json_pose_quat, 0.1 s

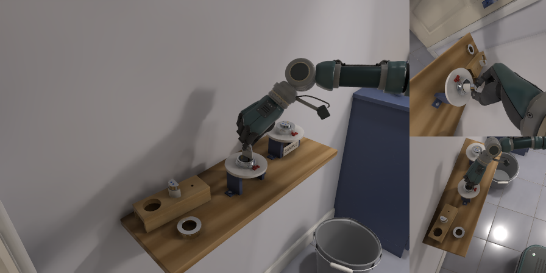R 658 -162 124, 45 7 -89, -9 100 3, 2, tips 15 33 124, 16 56 126, 6 45 65, -10 42 58, -22 41 53. Camera 153 361 573, 69 -52 -50, -63 -77 -7
{"arm": {"position": [0.658, -0.162, 0.124], "rotation": [0.235, -0.039, 0.971, 0.025], "gripper": 0.002, "thumb": [0.015, 0.033, 0.124], "index": [0.016, 0.056, 0.126], "middle": [0.006, 0.045, 0.065], "ring": [-0.010, 0.042, 0.058], "little": [-0.022, 0.041, 0.053]}}

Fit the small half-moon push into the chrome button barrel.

{"arm": {"position": [0.659, -0.162, 0.118], "gripper": 0.000, "thumb": [0.016, 0.040, 0.122], "index": [0.017, 0.048, 0.124], "ring": [-0.011, 0.042, 0.057], "little": [-0.021, 0.040, 0.053]}}
